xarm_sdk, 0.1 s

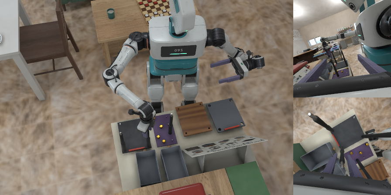R 562 -202 207, 0 0 -100, -88 48 0, 40. L 264 216 334, 20 -98 -7, -96 -18 -19, 128. Base. Camera 1310 -186 1819, -52 -1 -85, 4 100 -3
right.set_servo_cartesian([561.6, -201.6, 207.0, -179.9, 0.2, -118.6])
right.set_gripper_position(268)
left.set_servo_cartesian([264.2, 216.1, 333.7, -110.1, -78.2, -148.8])
left.set_gripper_position(850)
base.move(0.0, 0.0, 0.0)

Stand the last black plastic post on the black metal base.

right.set_servo_cartesian([560.8, -200.3, 252.5, -180.0, 0.2, -117.6])
left.set_servo_cartesian([264.1, 216.2, 333.6, -109.9, -78.2, -148.8])
